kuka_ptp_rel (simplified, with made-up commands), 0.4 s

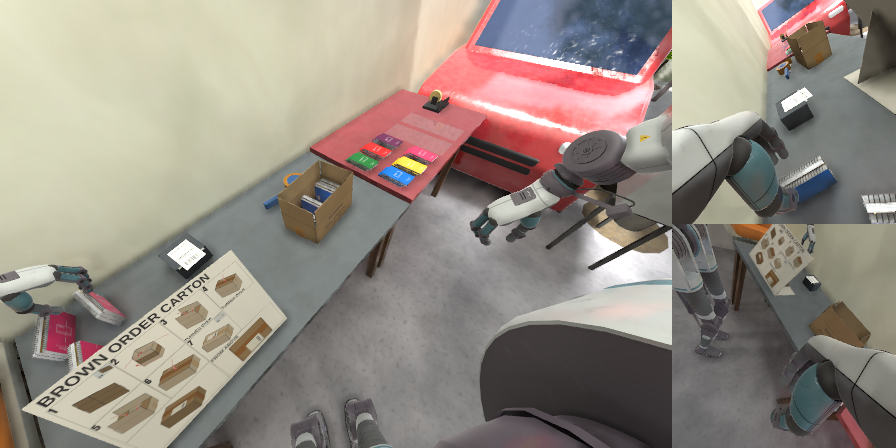R joints 6 123 -39 123 -39 30 94, 346 -529 271, -7 -24 -97, 36 90 -25, 37, tips 21 29 153, 29 86 154, 6 86 154. L joints 67 86 -86 84 132 -42 -73, 526 647 143, 0 0 -100, -72 69 0, 50, tips 21 -23 153, 30 -93 154, 6 -94 154. Torso joints 557. Base. Head -14 52. Camera 116 -19 771, 60 -15 -78, -25 -97 0

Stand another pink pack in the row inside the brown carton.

R: PTP_REL {A1 0.66, A2 0.16, A3 -0.43, A4 0.19, A5 0.16, A6 -0.01, A7 -0.25}
R: GRIP(36.7)
L: PTP_REL {A1 2.38, A2 -2.35, A3 -6.62, A4 -2.78, A5 4.93, A6 2.88, A7 -5.37}
L: GRIP(49.5)
SET_torso({t1 -1.0})
